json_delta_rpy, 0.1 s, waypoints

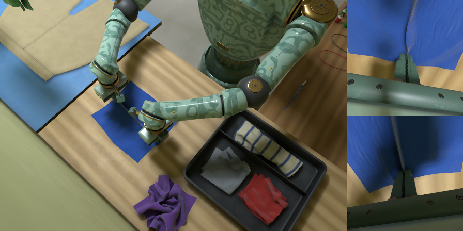R 623 -162 14, 0 2 -100, 100 -8 0, 2. L 639 63 14, 0 1 -100, -100 7 0, 2. Base. Camera 855 307 933, -32 -26 -91, -65 76 1

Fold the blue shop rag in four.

{"right": {"position": {"x": -0.2, "y": -0.4, "z": -4.2}, "rotation": {"roll": 0.5, "pitch": -0.2, "yaw": 0.2}, "grip": 0.01}, "left": {"position": {"x": -1.6, "y": 1.1, "z": -3.7}, "rotation": {"roll": 0.0, "pitch": 0.1, "yaw": 0.2}, "grip": 0.00}, "base": {"forward": 0.1, "left": 0.2, "turn_left": 0.1}}
